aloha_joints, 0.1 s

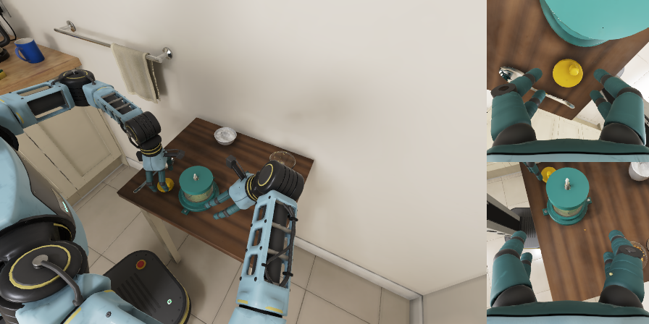R joints 68 78 -62 109 119 -79 28, 429 -245 162, 0 59 -81, 100 1 1, 112, tips 19 -66 131, 19 66 131, -19 66 131, -19 -66 131. L joints 82 23 -89 113 -98 91 -45, 365 15 62, 0 0 -100, -70 -71 0, 72, tips 19 44 131, 19 -44 131, -19 -44 131, -19 44 131. Torso joints 631. Base. Camera 190 -484 679, 51 42 -75, 67 -74 3
[1.433, 0.407, -1.556, 1.968, -1.705, 1.586, -0.794, 0.64, 0.019, 0.044, 0.131, 0.019, -0.044, 0.131, -0.019, -0.044, 0.131, -0.019, 0.044, 0.131, 1.194, 1.364, -1.085, 1.906, 2.080, -1.385, 0.496, 1.00, 0.019, -0.066, 0.131, 0.019, 0.066, 0.131, -0.019, 0.066, 0.131, -0.019, -0.066, 0.131, 0.631, 0.000, 0.000, 0.000]

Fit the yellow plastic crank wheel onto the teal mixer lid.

[1.404, 0.407, -1.589, 1.958, -1.749, 1.553, -0.800, 0.64, 0.019, 0.044, 0.131, 0.019, -0.044, 0.131, -0.019, -0.044, 0.131, -0.019, 0.044, 0.131, 1.194, 1.364, -1.085, 1.906, 2.080, -1.384, 0.496, 1.00, 0.019, -0.067, 0.131, 0.019, 0.066, 0.131, -0.019, 0.066, 0.131, -0.019, -0.066, 0.131, 0.631, 0.000, 0.000, 0.000]
